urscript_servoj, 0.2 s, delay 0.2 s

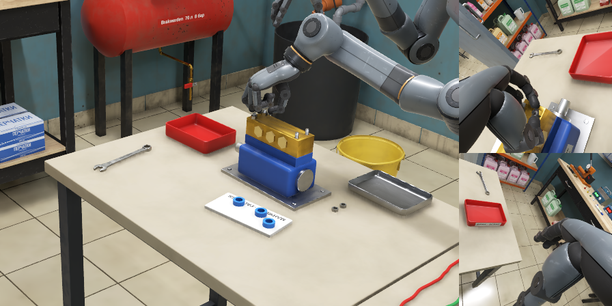R joints 10 10 -17 135 -1 -106 22, 480 -175 263, 0 0 -100, 100 0 0, 96, tips 17 -13 122, 29 106 123, 6 107 125, -18 107 121. L joints 21 40 -40 113 13 -80 61, 567 165 142, 0 -1 -100, -99 -15 0, 3, tips 15 -31 107, 25 -57 109, 6 -44 70, -13 -40 62. Torso joints 737. Base. Camera 634 1745 787, 0 -90 -43, -100 -3 5
servoj([0.1695, 0.1670, -0.3048, 2.3575, -0.0254, -1.8578, 0.3815]) # right
rq_move(0) # right
set_thumb([0.017, -0.013, 0.122]) # right
set_index([0.029, 0.106, 0.123]) # right
set_middle([0.006, 0.107, 0.125]) # right
set_ring([-0.018, 0.107, 0.121]) # right
servoj([0.3635, 0.7014, -0.6964, 1.9768, 0.2253, -1.3916, 1.0686]) # left
rq_move(247) # left
set_thumb([0.015, -0.031, 0.107]) # left
set_index([0.025, -0.057, 0.109]) # left
set_middle([0.006, -0.044, 0.070]) # left
set_ring([-0.013, -0.040, 0.062]) # left
set_torso([0.737])
set_base([0.000, 0.000, 0.0000])

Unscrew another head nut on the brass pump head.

servoj([0.1681, 0.1673, -0.3035, 2.3586, -0.0243, -1.8572, 0.3808]) # right
servoj([0.3702, 0.6959, -0.7035, 1.9706, 0.2174, -1.4054, 1.0732]) # left
rq_move(230) # left
set_thumb([0.016, -0.028, 0.107]) # left
set_index([0.025, -0.064, 0.109]) # left
set_middle([0.006, -0.044, 0.073]) # left
set_ring([-0.013, -0.040, 0.065]) # left
set_base([0.000, 0.000, -0.0003])
